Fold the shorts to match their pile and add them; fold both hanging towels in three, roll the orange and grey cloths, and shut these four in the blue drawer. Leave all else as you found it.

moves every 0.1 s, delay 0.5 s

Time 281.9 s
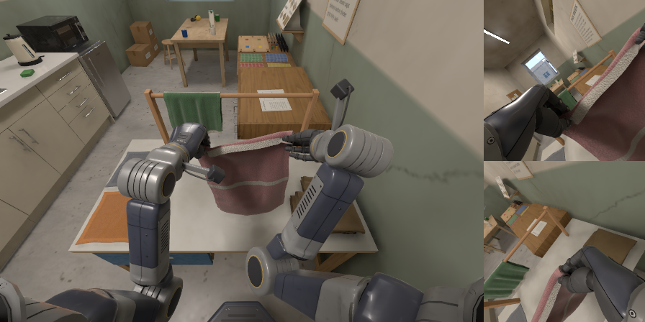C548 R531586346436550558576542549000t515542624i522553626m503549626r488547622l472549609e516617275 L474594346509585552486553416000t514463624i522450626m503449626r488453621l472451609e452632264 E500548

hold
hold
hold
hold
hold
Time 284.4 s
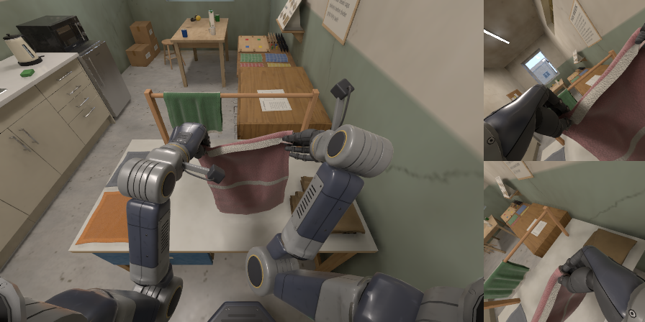C548 R531586346436550558576542549000t515542624i522553626m503549626r488547622l472549609e516617274 L474593346509585552486552416000t514463624i522450626m503449626r488453621l472451609e452632264 E500548

R500515503 L501514504
R500517504 L501514505
R500518505 L500516506
R501518506 L500517507
R500519508 L500518508
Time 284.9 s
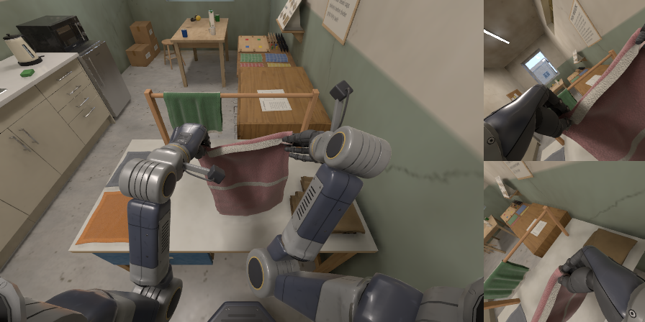C548 R531589347436550558577541549000t515542624i522553626m503549626r488547622l472549609e517619272 L474596347509585552486552416000t514463624i522450626m503449626r488453621l472451609e451633262 E500548

R500519509 L501518510
R500519510 L501518511500500500500
R500519511 L500518512499500500500
R500519512499500500500 L500518513
R500519514 L500518514499500500500
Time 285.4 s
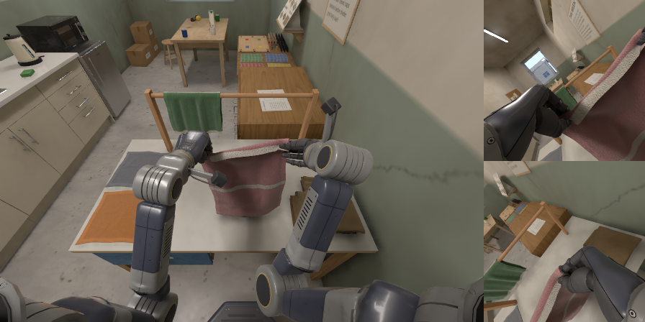C548 R531600352435550558576542549000t515542624i522553626m503549626r488547622l472549609e522625265 L474606352509585552486552416000t514463624i522450626m503449626r488453621l472451609e450634255 E500548

R501519515 L500517515499500500500
R501518516 L500517517499500500500
R500517516 L500517517
R500517517499500500500 L500516517499500500500
R500516517 L500515517
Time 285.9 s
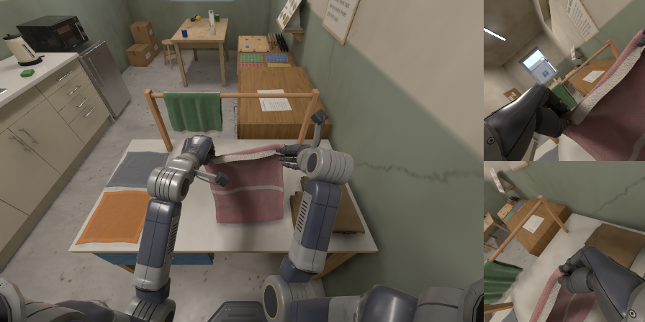C548 R531611359435550558576542549000t515542624i522553626m503549626r488547622l472549609e525628261 L474616359509586550485551415000t514463624i522450626m503449626r488453621l472451609e449635253 E500548

R500514518 L500514518
R500512518 L500513518499500500500
R501511517500501500500 L500512517
R500511516 L500510516
R500510515 L500509514500500501500
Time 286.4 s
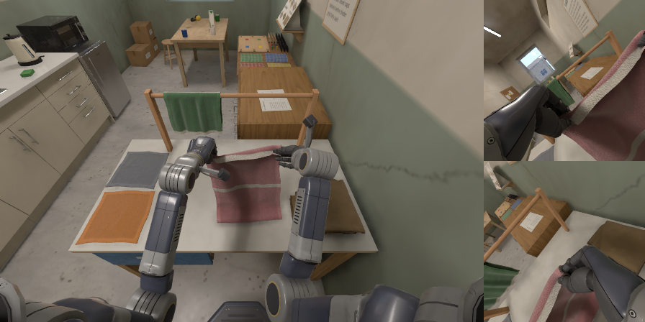C548 R531621369435551557576543549000t515542624i522553626m503549626r488547622l472549609e526628263 L474626369509587548485549414000t514463624i522450626m503449626r488453621l472451609e449634257 E500548

R500507514499500500500 L500507513
R501506512 L500506512499500500500
R501503507 L500504507
hold
hold
